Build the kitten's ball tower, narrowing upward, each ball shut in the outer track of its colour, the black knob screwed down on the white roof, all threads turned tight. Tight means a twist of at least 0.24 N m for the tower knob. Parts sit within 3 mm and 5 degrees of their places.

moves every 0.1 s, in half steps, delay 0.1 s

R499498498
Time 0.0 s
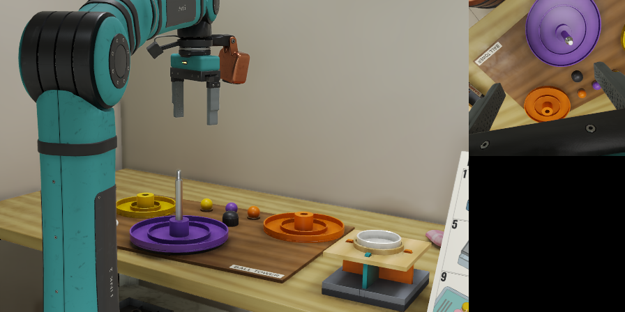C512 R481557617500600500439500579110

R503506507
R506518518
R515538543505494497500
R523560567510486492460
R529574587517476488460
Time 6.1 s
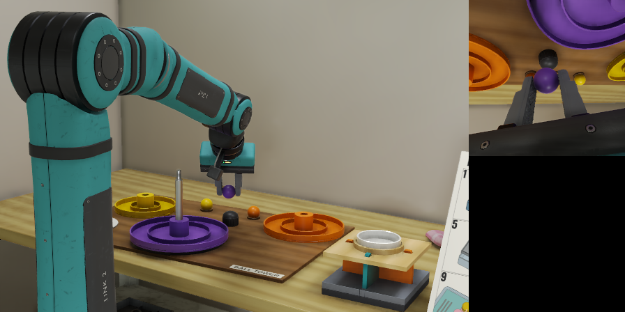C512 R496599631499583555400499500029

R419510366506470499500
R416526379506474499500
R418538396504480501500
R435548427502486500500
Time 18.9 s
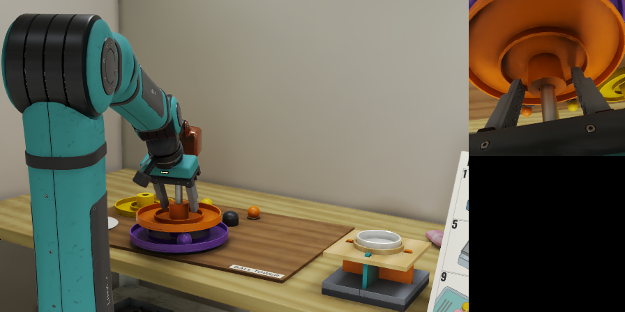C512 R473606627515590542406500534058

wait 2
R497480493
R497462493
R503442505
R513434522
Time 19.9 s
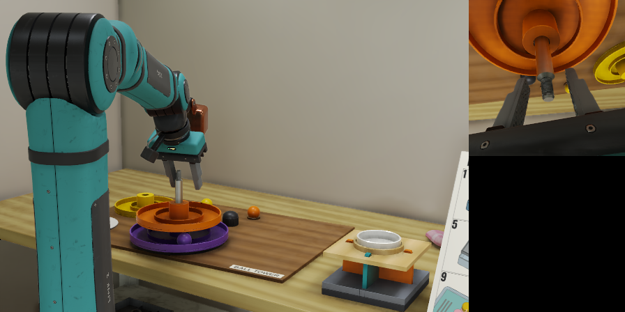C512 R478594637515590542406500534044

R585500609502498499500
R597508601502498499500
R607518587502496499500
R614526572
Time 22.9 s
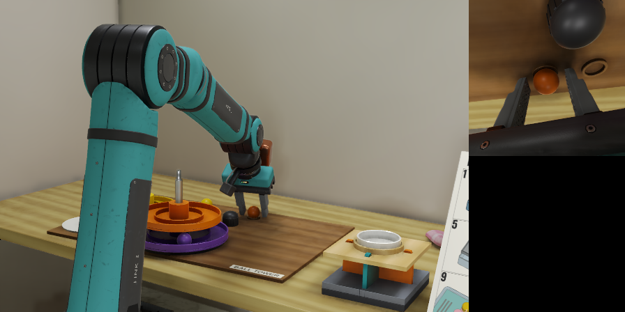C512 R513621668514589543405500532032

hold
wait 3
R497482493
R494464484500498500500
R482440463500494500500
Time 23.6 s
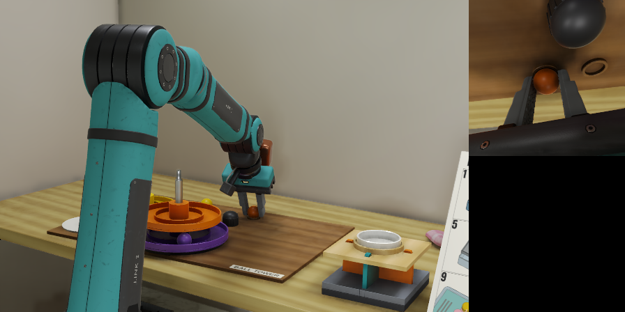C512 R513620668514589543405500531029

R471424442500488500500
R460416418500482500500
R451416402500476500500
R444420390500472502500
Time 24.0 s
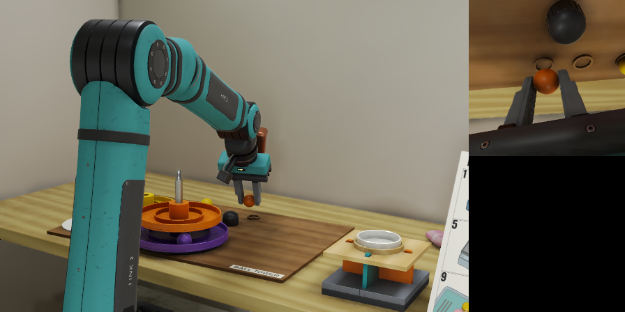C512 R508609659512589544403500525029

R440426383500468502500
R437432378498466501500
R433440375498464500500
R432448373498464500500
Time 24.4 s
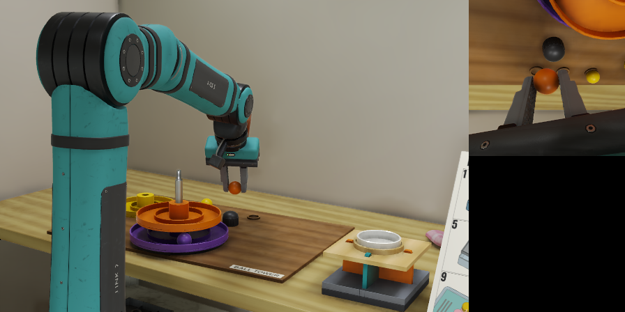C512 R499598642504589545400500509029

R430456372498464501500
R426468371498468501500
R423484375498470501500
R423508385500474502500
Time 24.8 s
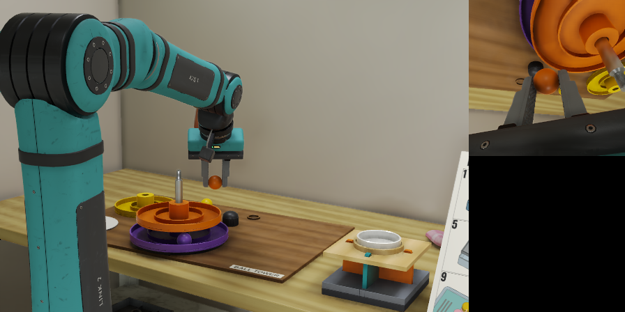C512 R488592622496590544400500490029

R429528403500480500500
R444542433500486500500
R462544460
R480534481
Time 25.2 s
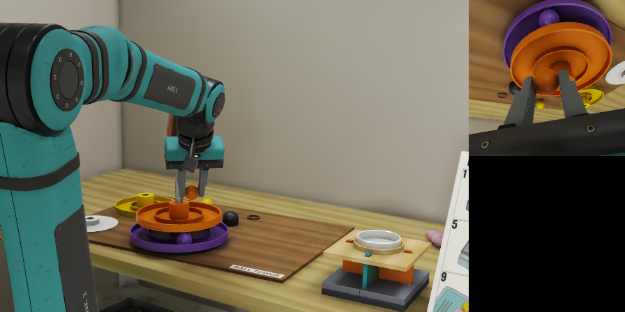C512 R478596608491590544402500480029

hold
hold
hold
hold
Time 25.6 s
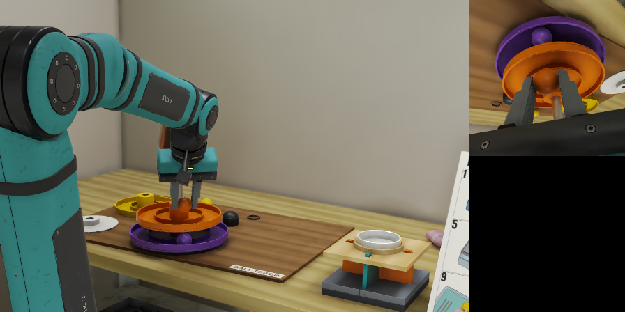C512 R476599607491590543402500479029

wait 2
R496510507
R495524513
R494536515
R497538512
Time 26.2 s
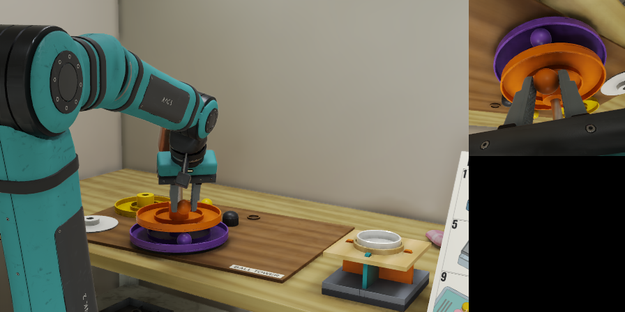C512 R476603608491590543402500479029

R499534506
R498528500
R498518500
R499508498
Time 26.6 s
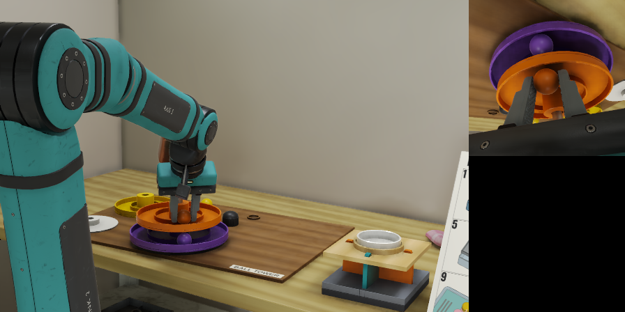C512 R475608609491590543402500479029

hold
hold
hold
R499498498500500500512
hold
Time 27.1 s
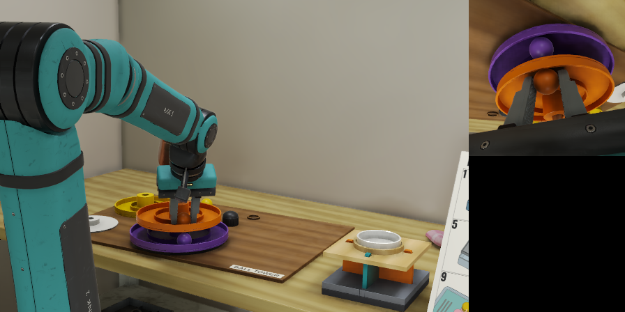C512 R475608609491590543402500479030

hold
hold
R500498500
hold
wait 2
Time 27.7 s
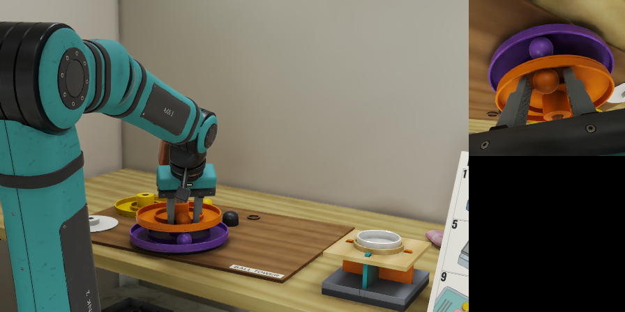C512 R475608609491590543402500479041

R499480498
R500462500
R497434512500502500500
R495418532500504500500
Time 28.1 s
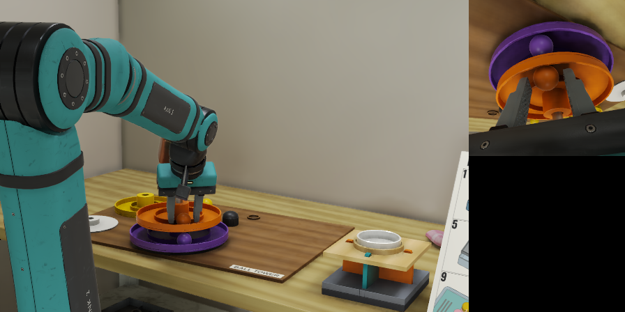C512 R475605609491590543402500479041

R488412561500506500500
R481416588500506500522
R474432611500508500500
R466446626502510500500
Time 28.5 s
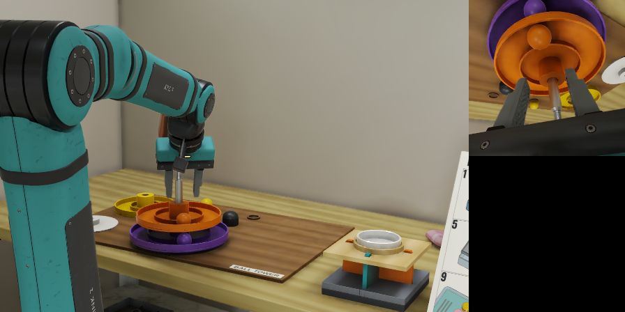C512 R474592619492590543402500482063

R458464632502510500500
R454476633502510500500
R446488631502510500500
R442498630504512501500
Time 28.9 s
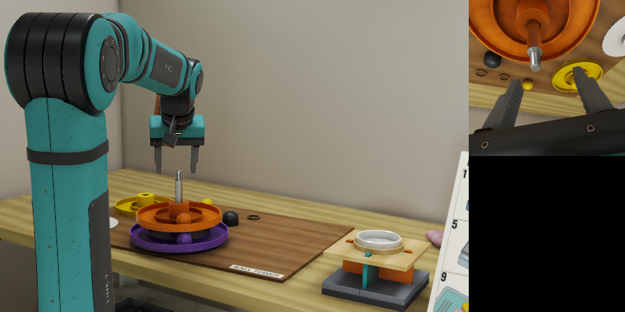C512 R468587639494590543401500487063

R437510627504512501500
R432520623504510501500
R429532617502510500500
R430544613502508500500
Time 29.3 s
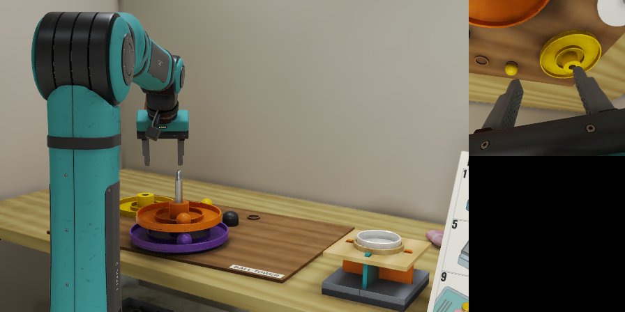C512 R458589659497589545400500493063

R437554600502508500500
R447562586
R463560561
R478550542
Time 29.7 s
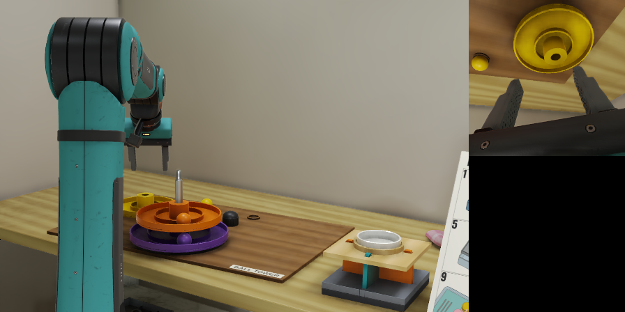C512 R449597675499589545400500497063

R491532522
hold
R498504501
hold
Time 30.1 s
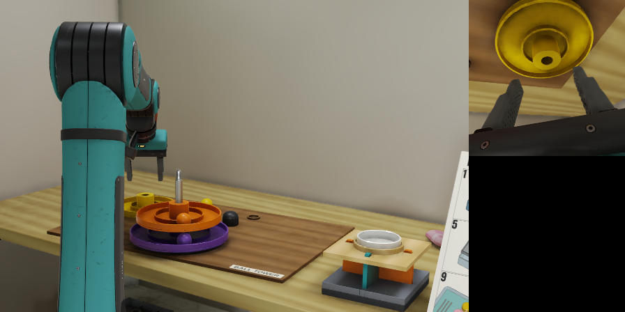C512 R447603679499589545400500497063

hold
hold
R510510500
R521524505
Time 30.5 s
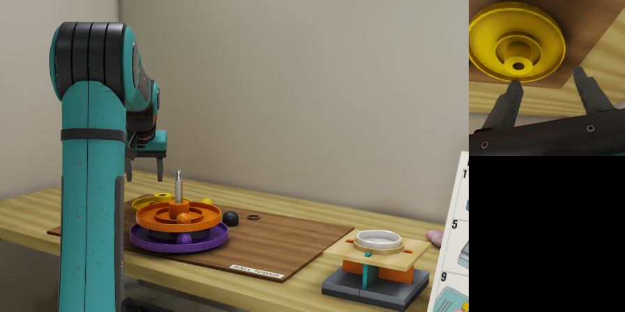C512 R447603679498589545400500497063

R537540511
R546550515
R542554514
R529552515
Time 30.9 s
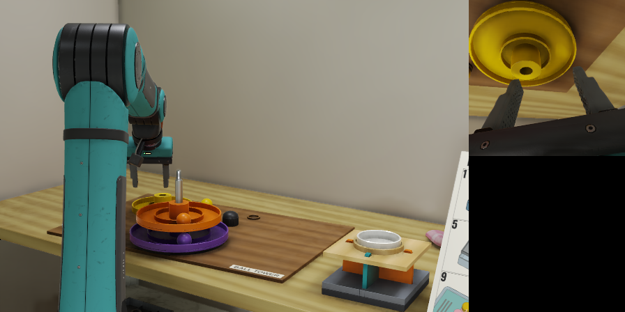C512 R452609681498589545400500497063

R516542512
R508534510
hold
R504534507
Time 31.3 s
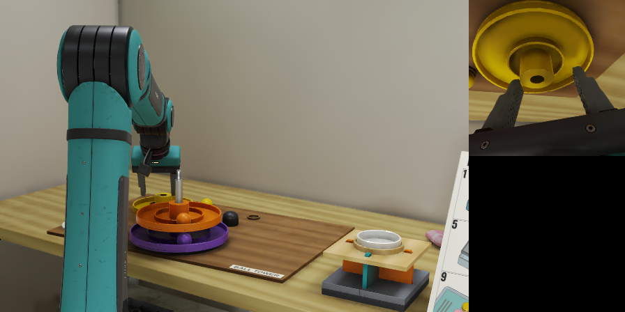C512 R455613683500589546400501497062

R503534507
hold
hold
R501514504
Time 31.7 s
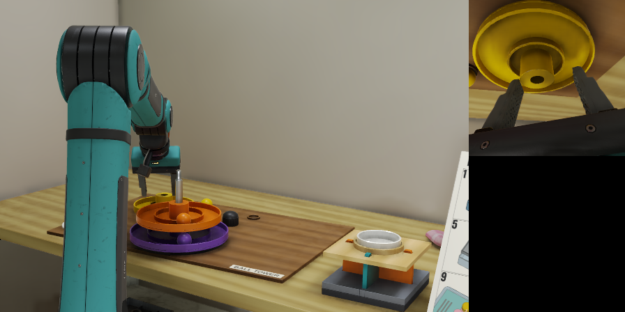C512 R455613683501588547400503498062

R503494503
R511466496
R519444488
R528442476
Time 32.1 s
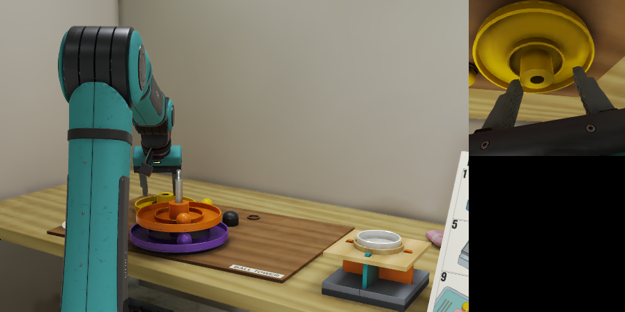C512 R456612684500589545400501497063

R534464471
R523504483
R509534498
R491548512
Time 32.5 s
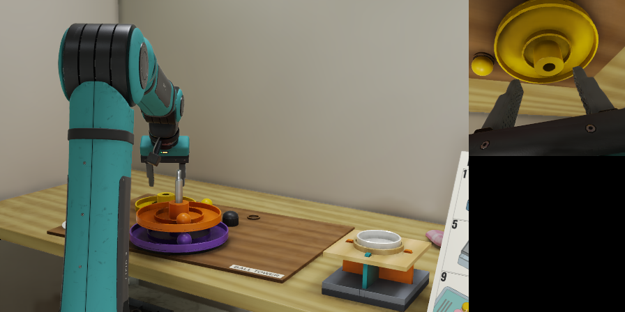C512 R461608681498589546400500497063

R481548518
R481542518
R486532515
R494522509
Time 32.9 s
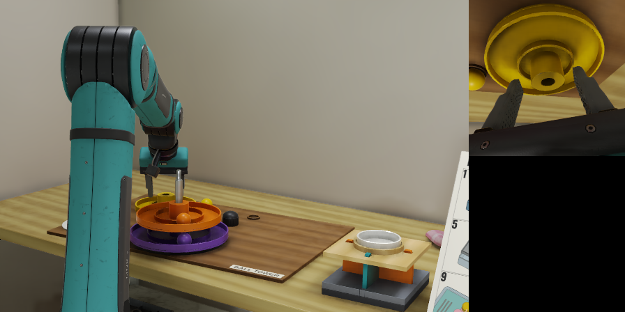C512 R458615684498589545400500497063

R497510503
hold
hold
R501496502
R505496505
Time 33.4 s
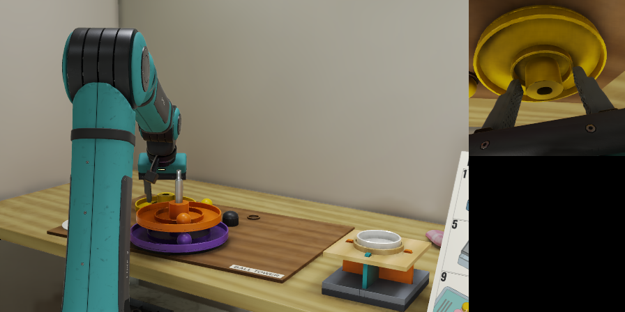C512 R458618685498589545400500497063

R505496505
R503496503
hold
hold
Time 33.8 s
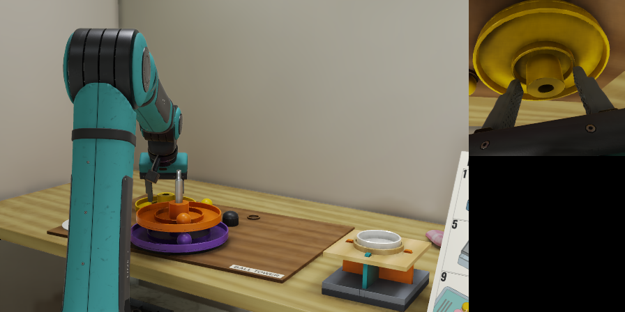C512 R458617686498589545400500497063

hold
R500498498500500500474
hold
hold
hold
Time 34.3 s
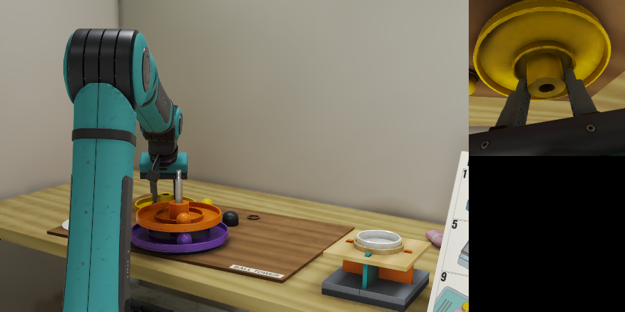C512 R459618686498589545400500497041

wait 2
R501478494
R500458490
R504426476
R507402463
R511384447
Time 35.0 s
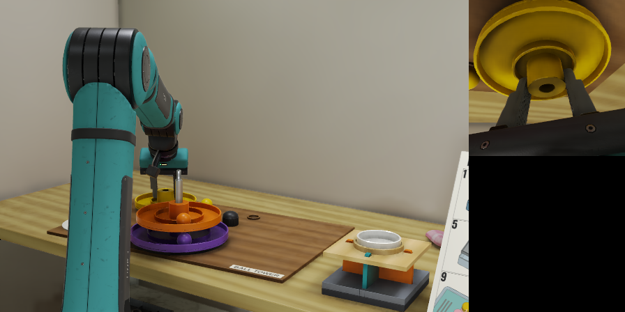C512 R459611684498589545400500497041

R514374433
R517372422
R516374413
R518380406
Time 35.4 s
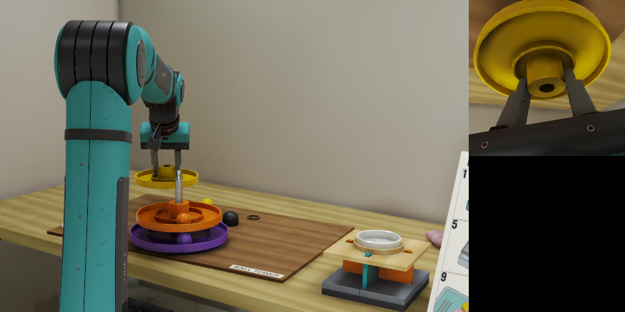C512 R461593674498589545400500497041

R520388398
R523400388
R527414379
R529442369
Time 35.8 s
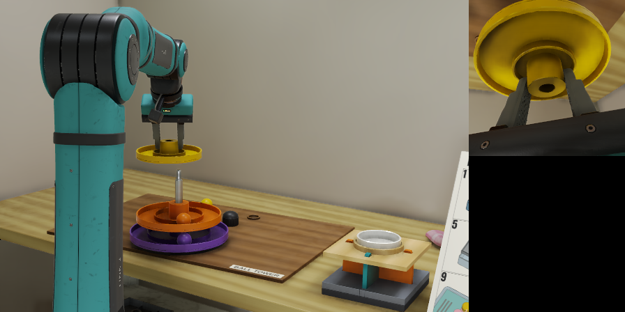C512 R464576659498589546400500497041

R530470363
R530500365
R529520377
R524524401
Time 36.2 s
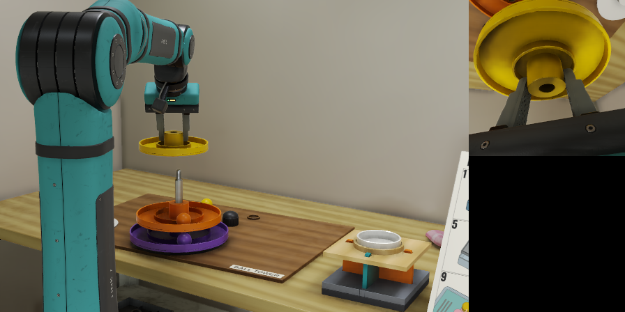C512 R469572639498589546400500497041

R518518424
R511508453
R506502475
hold
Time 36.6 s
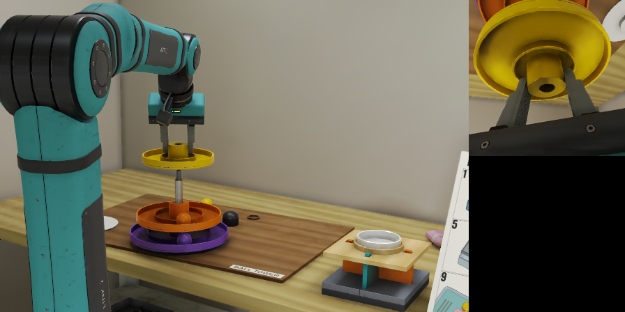C512 R472575627498589545400500497041

hold
R499498496
hold
R499500498
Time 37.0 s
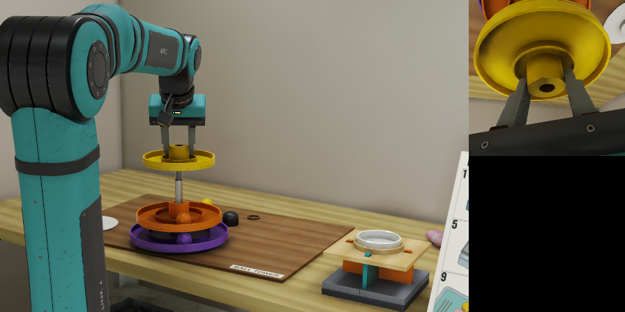C512 R472576627498589545400500497041

R499510498
R499522498
R499532498
R499536498
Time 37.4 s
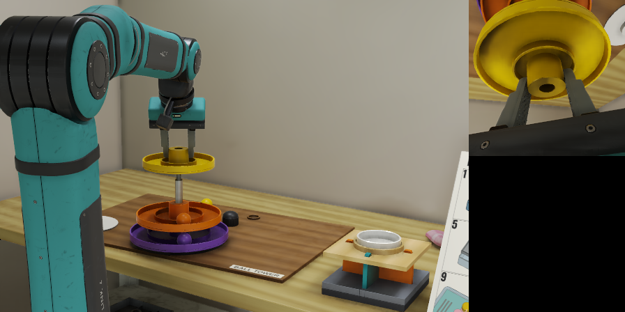C512 R472578627498589545400500497041

R499540498
R499542498
R500548498
R499556498
